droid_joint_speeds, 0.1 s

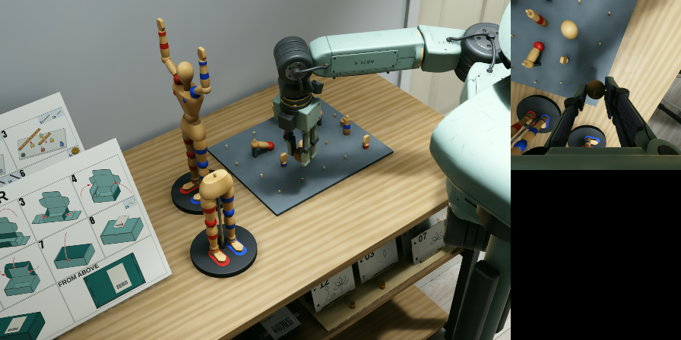R joints 53 103 -83 114 -81 95 133, 675 21 125, 5 -10 -99, -95 -32 -1, 30. Torso joints 603. Base. Camera -206 700 1058, 63 -40 -66, -57 -82 -5

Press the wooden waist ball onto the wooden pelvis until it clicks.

[-0.42, 0.25, 0.20, -0.15, 0.32, 0.15, 0.33, 1.00, -0.002, 0.000, 0.000, 0.00]
